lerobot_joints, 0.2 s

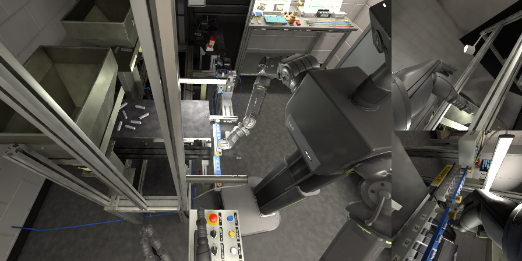R joints -23 59 -49 115 -70 -32 43, 292 -227 913, 71 -29 -64, 37 93 0, 7, tips 13 25 104, 13 52 105, 6 37 59, -8 34 53, -18 33 47. L joints 30 35 0 109 103 -34 32, 549 193 1456, 15 -98 13, -88 -19 -43, 81, tips 13 10 103, 18 -89 104, 3 -89 105, -11 -90 102, -24 -88 86. Torso joints 937. Base. Camera 533 235 1793, -11 -55 -83, -99 17 2
{"right_j1.pos": -22.7, "right_j2.pos": 58.5, "right_j3.pos": -49.2, "right_j4.pos": 115.0, "right_j5.pos": -69.8, "right_j6.pos": -32.1, "right_j7.pos": 42.9, "right_grip.pos": 8, "right_thumb_x.pos": 12.6, "right_thumb_y.pos": 24.8, "right_thumb_z.pos": 103.7, "right_index_x.pos": 12.9, "right_index_y.pos": 51.8, "right_index_z.pos": 105.0, "right_middle_x.pos": 5.5, "right_middle_y.pos": 36.6, "right_middle_z.pos": 59.1, "right_ring_x.pos": -8.3, "right_ring_y.pos": 33.6, "right_ring_z.pos": 52.5, "right_little_x.pos": -17.6, "right_little_y.pos": 33.4, "right_little_z.pos": 47.4, "left_j1.pos": 29.7, "left_j2.pos": 35.1, "left_j3.pos": -0.3, "left_j4.pos": 109.0, "left_j5.pos": 102.6, "left_j6.pos": -33.8, "left_j7.pos": 32.3, "left_grip.pos": 100, "left_thumb_x.pos": 12.6, "left_thumb_y.pos": 10.3, "left_thumb_z.pos": 103.3, "left_index_x.pos": 17.8, "left_index_y.pos": -89.0, "left_index_z.pos": 104.3, "left_middle_x.pos": 3.3, "left_middle_y.pos": -89.5, "left_middle_z.pos": 105.3, "left_ring_x.pos": -10.6, "left_ring_y.pos": -90.1, "left_ring_z.pos": 102.1, "left_little_x.pos": -23.6, "left_little_y.pos": -87.9, "left_little_z.pos": 85.7, "t1.pos": 937.5, "forward.pos": 0.0, "left.pos": 0.0, "turn_left.pos": 0.0}

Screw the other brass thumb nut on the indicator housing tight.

{"right_j1.pos": -24.0, "right_j2.pos": 54.0, "right_j3.pos": -48.6, "right_j4.pos": 116.2, "right_j5.pos": -64.0, "right_j6.pos": -40.7, "right_j7.pos": 38.0, "right_grip.pos": 0, "right_thumb_x.pos": 16.6, "right_thumb_y.pos": 56.1, "right_thumb_z.pos": 88.8, "right_index_x.pos": 19.6, "right_index_y.pos": 20.4, "right_index_z.pos": 87.3, "right_middle_x.pos": 5.5, "right_middle_y.pos": 36.6, "right_middle_z.pos": 56.1, "right_ring_x.pos": -8.3, "right_ring_y.pos": 33.6, "right_ring_z.pos": 50.5, "right_little_x.pos": -17.6, "right_little_y.pos": 33.4, "right_little_z.pos": 45.4, "left_j1.pos": 29.5, "left_j2.pos": 35.2, "left_j3.pos": -0.2, "left_j4.pos": 109.2, "left_j5.pos": 102.6, "left_j6.pos": -33.8, "left_j7.pos": 32.4, "left_grip.pos": 100, "left_thumb_x.pos": 12.6, "left_thumb_y.pos": 10.3, "left_thumb_z.pos": 103.3, "left_index_x.pos": 17.8, "left_index_y.pos": -89.0, "left_index_z.pos": 104.3, "left_middle_x.pos": 3.3, "left_middle_y.pos": -89.5, "left_middle_z.pos": 105.3, "left_ring_x.pos": -10.6, "left_ring_y.pos": -90.1, "left_ring_z.pos": 102.1, "left_little_x.pos": -23.6, "left_little_y.pos": -87.9, "left_little_z.pos": 85.7, "t1.pos": 937.5, "forward.pos": 0.0, "left.pos": -0.1, "turn_left.pos": 0.0}
